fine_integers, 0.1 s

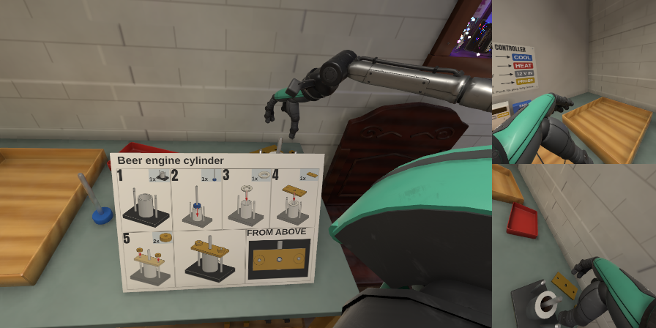R 452 -513 215, 4 -3 -100, 100 -7 5, 74, tips 15 2 125, 24 91 126, 6 91 125, -10 40 66, -21 39 60. L 485 249 204, 61 -41 -67, -78 -48 -41, 96, tips 15 12 123, 21 -106 124, 4 -106 125, -13 -107 122, -28 -104 102. Base. Head -41 37. Camera 106 -57 555, 54 -53 -65, -65 -75 6
45157,-51275,21539,22573,21064,160,7402,1528,235,12473,2372,9132,12567,597,9143,12540,-967,3986,6599,-2097,3941,5959,48453,24928,20358,23819,-16033,12702,9600,1503,1196,12309,2112,-10564,12424,397,-10618,12530,-1256,-10691,12154,-2814,-10438,10222,0,0,0,-7173,6443

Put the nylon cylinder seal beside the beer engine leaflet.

43904,-50470,18603,22760,21615,-52,7438,1520,259,12474,2369,9148,12566,593,9159,12541,-971,3993,6614,-2143,3922,5891,48488,24900,20389,23826,-16037,12700,9600,1501,1194,12310,2112,-10562,12425,397,-10616,12531,-1257,-10692,12153,-2814,-10437,10222,-6,4,-2,-7172,6443
